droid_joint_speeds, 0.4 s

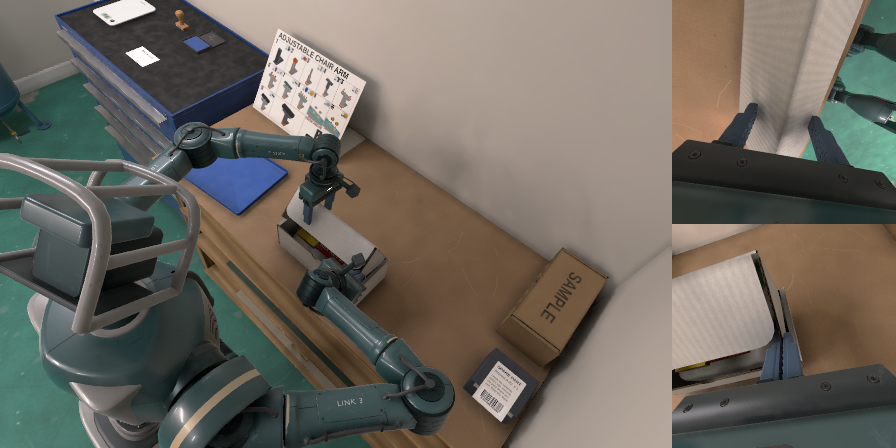R joints 89 42 -103 128 -147 81 97, 481 -128 940, 74 0 -68, -1 -100 -2, 2. L joints 94 15 -88 69 -83 98 -35, 525 62 984, -10 1 -100, -100 -2 10, 67. Torso joints 371. Base. Camera 43 -411 1845, 46 38 -80, 70 -71 5

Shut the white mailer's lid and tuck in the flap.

[0.00, 0.00, 0.00, 0.00, -0.01, 0.01, 0.00, 0.86, 0.00, 0.01, 0.00, 0.02, 0.00, -0.01, 0.00, 0.42, 0.000, 0.000, 0.000, 0.000]
